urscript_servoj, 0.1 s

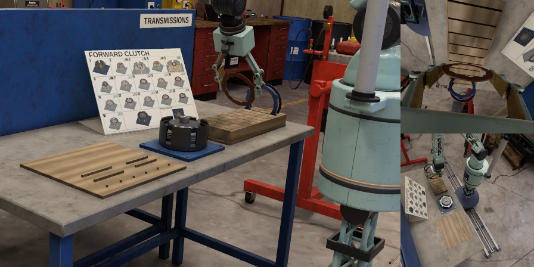R joints -7 38 140 -81 24 -4, 535 -79 150, 3 -41 -91, 100 3 2, 137. Torso joints 241. Camera -522 1673 535, 55 -79 -27, -81 -59 8
servoj([-0.1166, 0.6556, 2.4377, -1.4096, 0.4232, -0.0769])
rq_move(57)
set_torso([0.241])

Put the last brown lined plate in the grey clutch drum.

servoj([-0.2410, 0.6959, 2.4173, -1.3389, 0.5368, -0.0310])
rq_move(70)
